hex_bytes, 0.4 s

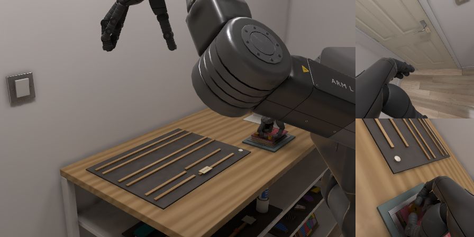R 380 609 1401, 0 100 0, -99 0 16, 6, tips 18 32 107, 18 62 109, 7 44 70, -10 41 62, -22 41 56. L -69 115 715, 0 100 0, 100 0 -9, 96, tips 15 12 123, 21 -106 124, 4 -106 125, -13 -107 122, -28 -104 102. Base. Camera 646, 0 35 94, 100 0 0

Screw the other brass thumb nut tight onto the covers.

800800800800800800E117AB7B881084C84C80E800800800800800800800800800800800800800800800000800800800800800800800800800800800800800800800800800800
